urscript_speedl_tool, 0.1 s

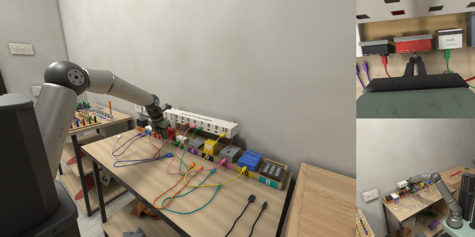R -68 373 808, 25 93 28, 76 -1 -65, 9. Base. Camera 423, 1 31 95, 100 -2 0

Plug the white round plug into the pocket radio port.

speedl(in_tool([0.034, -0.001, 0.012, 0.01, 0.08, 0.03]), a=5)
rq_move(255)
set_base([0.000, 0.000, 0.00])
